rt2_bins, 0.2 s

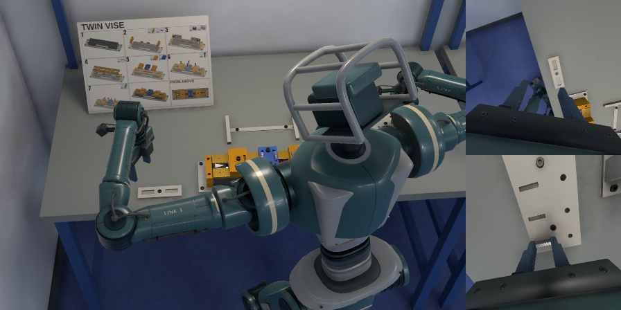R 310 -408 44, 0 0 -100, 94 -35 0, 29. L 363 414 176, 0 0 -100, 66 -75 1, 61. Base. Camera -687 597 1409, 60 -26 -75, -41 -91 -1

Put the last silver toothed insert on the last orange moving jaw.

0 129 134 152 128 128 128 210 128 128 128 128 128 128 114 128 128 128
